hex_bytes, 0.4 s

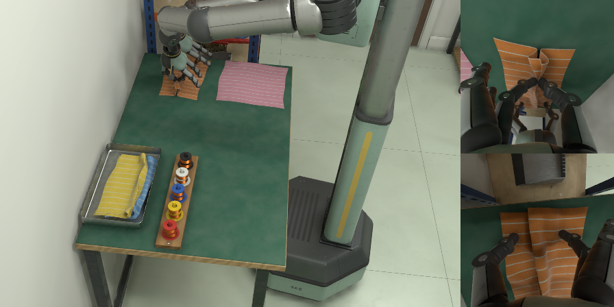R -127 1272 1758, 13 96 26, 99 -10 -13, 67, tips 0 -41 145, 23 103 129, 0 44 147, -23 102 129. L -145 1238 1602, 6 96 27, -99 3 12, 0, tips 0 10 146, 23 -80 144, 0 -7 148, -23 -80 144. Base. Camera 1294, 3 71 70, 100 -4 0

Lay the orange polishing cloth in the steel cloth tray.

7FD7517E98008008005918007E17FE800800800800800800800800800800800800800800800FFC800800800800800800800800800800800800800800800
